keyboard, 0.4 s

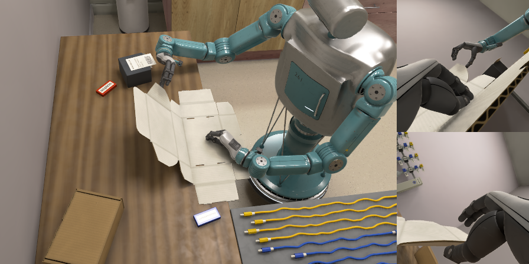R -72 1003 1012, -19 44 -88, 31 -82 -48, 52, tips 16 13 125, 21 80 126, 4 80 125. L 118 1150 873, -67 56 48, 46 83 -33, 0, tips 14 -50 121, 23 -53 126, 4 -51 126. Base. Camera 1940, 5 79 62, 100 -6 0

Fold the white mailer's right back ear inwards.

R> d24 f51 w25 i9 q2 j5 x1
